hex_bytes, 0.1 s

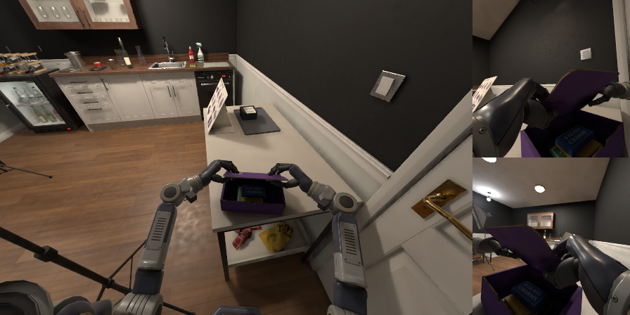R 141 452 416, -82 48 30, -15 -69 71, 15, tips 14 30 124, 22 60 126, 5 60 124, -12 62 120, -27 57 109. L -4 448 428, 87 46 20, -22 71 -67, 3, tips 14 -37 123, 20 -55 124, 3 -55 124, -13 -55 122, -27 -54 108. Base. Head 3 40. Camera 593, 0 65 76, 100 0 0

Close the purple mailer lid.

7CE7E07678527FA80CBA98008008007F380E7FA800800800800800800805815800800800800800800800FFF800800800800800800800800800800800800800800800800800800800800
